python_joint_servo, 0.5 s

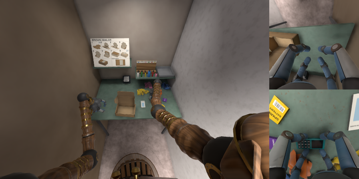R joints -7 41 40 49 -25 -83 -50, 785 -362 17, 0 0 -100, 88 48 0, 66, tips 0 -43 178, 41 -1 178, -2 43 178, -42 2 178. L joints 7 11 3 105 15 -105 -61, 652 258 146, 21 -23 -95, -51 80 -31, 44, tips 0 32 179, 32 0 179, 0 -31 179, -32 0 179. Torso joints 530. Base. Head -8 47. Camera 116 -11 973, 67 -10 -74, -14 -99 0
right.servo_j([-0.130, 0.715, 0.704, 0.852, -0.443, -1.446, -0.879])
right.gripper.move(0.066)
right.move_thumb(0.000, -0.043, 0.178)
right.move_index(0.041, -0.001, 0.178)
right.move_middle(-0.002, 0.043, 0.178)
right.move_ring(-0.042, 0.002, 0.178)
left.servo_j([0.116, 0.186, 0.048, 1.834, 0.262, -1.827, -1.067])
left.gripper.move(0.044)
left.move_thumb(0.000, 0.032, 0.179)
left.move_index(0.032, 0.000, 0.179)
left.move_middle(0.000, -0.031, 0.179)
left.move_ring(-0.032, 0.000, 0.179)
torso.move(0.530)
base.move(0.000, 0.000, 0.000)
head.move(-0.145, 0.828)

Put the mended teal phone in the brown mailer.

right.servo_j([-0.155, 0.691, 0.708, 0.924, -0.424, -1.471, -0.890])
right.gripper.move(0.051)
right.move_thumb(0.000, -0.037, 0.177)
right.move_index(0.032, 0.001, 0.175)
right.move_middle(0.002, 0.035, 0.175)
right.move_ring(-0.032, -0.002, 0.175)
left.servo_j([0.116, 0.184, 0.048, 1.836, 0.263, -1.828, -1.067])
left.move_thumb(0.000, 0.033, 0.179)
left.move_index(0.031, 0.000, 0.179)
left.move_ring(-0.031, 0.000, 0.179)
